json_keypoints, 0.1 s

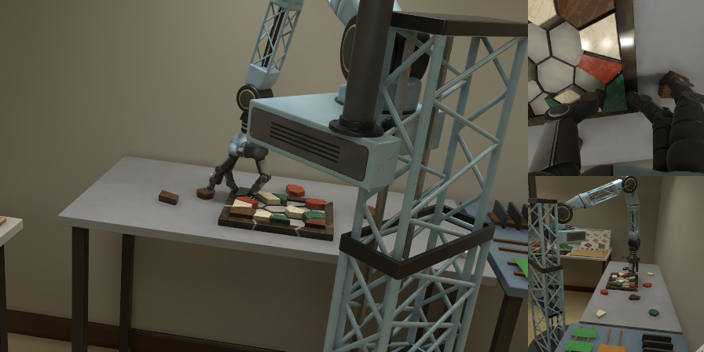R 610 -173 49, 1 2 -100, 86 51 2, 33, tips 0 -30 176, 30 95 177, 0 26 178, -30 95 177. Base. Camera -647 968 681, 68 -66 -33, -67 -74 11
{"arm": {"points": [609.5, -175.6, 169.3, 587.7, -186.7, 48.9, 633.0, -160.0, 49.7], "thumb": [0.0, -29.8, 175.8], "index": [30.3, 94.6, 176.5], "middle": [0.0, 26.1, 178.0], "ring": [-30.3, 94.9, 176.6]}, "base": [0.0, 0.0, 0.000]}

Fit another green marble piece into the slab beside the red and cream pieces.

{"arm": {"points": [609.1, -175.3, 168.3, 586.9, -186.7, 47.9, 633.2, -159.4, 48.8], "thumb": [0.0, -30.8, 175.7], "index": [30.3, 94.2, 176.7], "middle": [0.0, 27.0, 177.9], "ring": [-30.3, 94.5, 176.7]}, "base": [0.1, 0.0, 0.000]}
